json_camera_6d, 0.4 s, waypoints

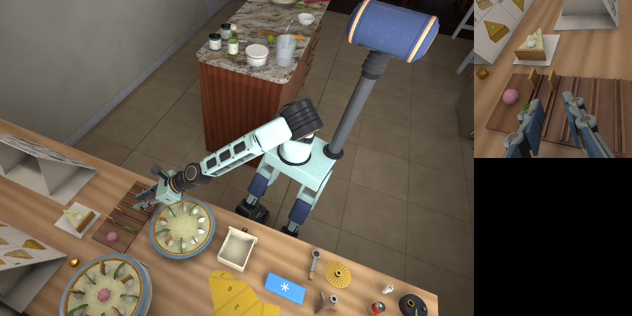R -347 155 978, -81 37 46, -1 -78 62, 28. Base. Camera 979, 3 -62 -78
{"arm": {"position": [-0.347, 0.155, 0.978], "rotation": [-0.592, -0.500, -0.632, -0.005, -0.782, 0.623], "gripper": 0.028}, "base": [0.000, 0.000, 0.000]}

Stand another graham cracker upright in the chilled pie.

{"arm": {"position": [-0.433, 0.173, 0.991], "rotation": [-0.538, -0.694, -0.479, 0.396, -0.709, 0.583], "gripper": 0.028}, "base": [0.000, 0.000, 0.000]}
